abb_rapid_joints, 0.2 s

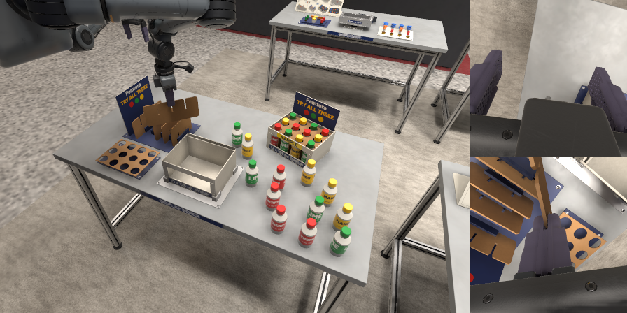R joints 84 33 -113 119 -69 -17 22, 343 -140 236, 0 0 -100, -46 -89 0, 2. L joints 33 2 28 79 -37 -109 28, 576 392 285, 7 0 -100, 32 -95 2, 94. Torso joints 652. Base. Camera -197 -935 826, 55 48 -68, 66 -75 1
T_ROB_R: MoveAbsJ [83.9,32.8,-113.0,118.9,-69.0,-17.0,21.5], vmax, fine, tool0;
T_ROB_R: g_MoveTo 2.1;
T_ROB_L: MoveAbsJ [32.6,2.3,27.7,78.8,-36.5,-109.2,28.3], vmax, fine, tool0;
T_ROB_L: g_MoveTo 94.0;
Set_torso [651.6];
Set_base [0.0,0.0,0.0];

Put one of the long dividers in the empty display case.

T_ROB_R: MoveAbsJ [83.7,39.9,-113.2,121.7,-68.8,-18.2,25.8], vmax, fine, tool0;
T_ROB_R: g_MoveTo 0.4;
T_ROB_L: MoveAbsJ [32.7,2.3,27.7,78.9,-36.6,-109.3,28.3], vmax, fine, tool0;
Set_base [0.0,0.2,0.0];
